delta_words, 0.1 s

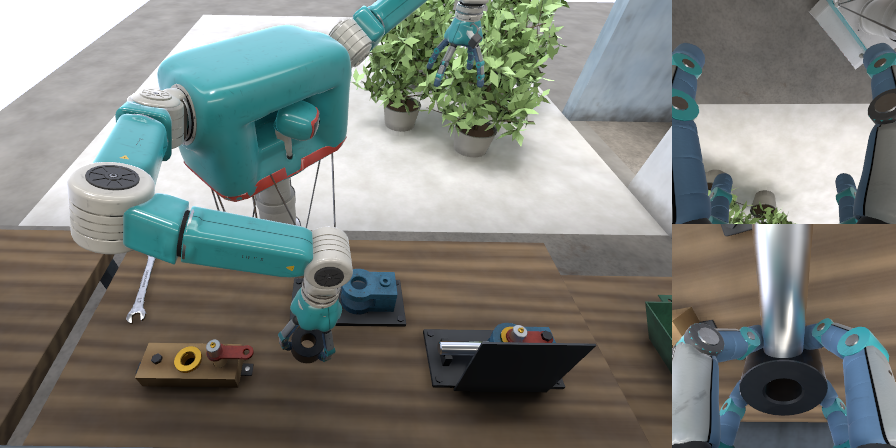R -39 619 335, -15 99 -3, 52 5 -85, 52, tips 0 -23 122, 22 0 122, 0 42 123, -42 0 123. L 301 378 920, 0 100 0, -72 0 -70, 126, tips 0 73 123, 73 0 123, 0 -73 123, -73 0 123. Base. Camera 727, 1 70 71, 100 -1 0

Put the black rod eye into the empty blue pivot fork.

R left 8 up 4 away 34 tipaway 2 ccw 25 close 15t500525486i464500475m500460484r540500484 L away 1 tipaway 0 B500500500
